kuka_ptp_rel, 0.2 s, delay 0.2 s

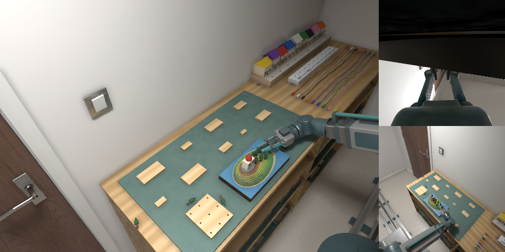R joints 5 65 23 22 88 -74 65, 577 176 903, 31 94 -14, -95 31 -1, 15. Torso joints 658. Base. Camera 247 843 1696, 56 -48 -68, -69 -72 -7

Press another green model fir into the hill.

PTP_REL {A1 0.09, A2 -0.15, A3 0.6, A4 0.6, A5 0.00, A6 -0.08, A7 -0.16}
GRIP(0.0)
